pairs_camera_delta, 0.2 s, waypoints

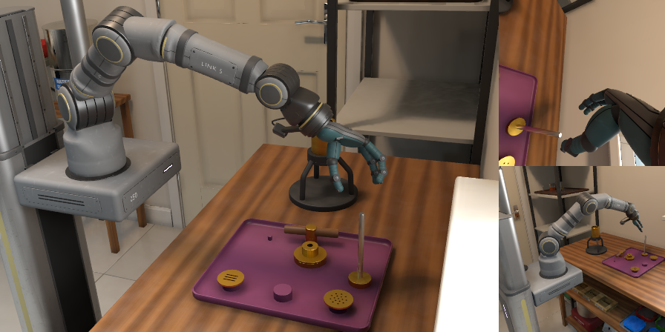R 188 27 976, 22 97 -9, 95 -20 23, 59, tips 13 4 104, 18 75 106, 3 75 106. Base. Camera 636, -5 -91 -42

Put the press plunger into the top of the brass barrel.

position x=+2 y=+22 z=-23 rotation rx=-4.1 ry=-2.9 rz=-0.7 grip=-1 thumb thumb_x=+0 thumb_y=+0 thumb_z=+0 index index_x=+0 index_y=+0 index_z=+0 middle middle_x=+0 middle_y=+0 middle_z=+0 | base forward=+0 left=+0 turn_left=+0.0
